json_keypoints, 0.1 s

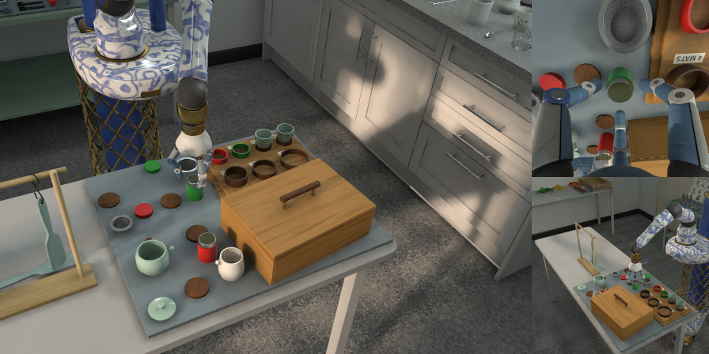R 539 63 88, 0 0 -100, 50 87 0, 60, tips 0 -38 147, 33 19 147, -33 19 147. Base. Camera 1551 -264 979, -68 36 -64, 43 90 6
{"arm": {"points": [538.7, 63.4, 207.9, 518.7, 28.8, 88.0, 558.7, 97.7, 87.9], "thumb": [0.0, -37.9, 146.8], "index": [32.5, 19.3, 146.6], "middle": [-32.9, 18.7, 147.0]}, "base": [0.0, 0.0, 0.000]}

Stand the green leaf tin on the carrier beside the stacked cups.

{"arm": {"points": [538.9, 63.9, 188.2, 519.1, 29.5, 68.2, 558.9, 98.3, 68.2], "thumb": [0.0, -37.5, 146.8], "index": [32.7, 19.3, 146.6], "middle": [-32.8, 18.5, 147.0]}}
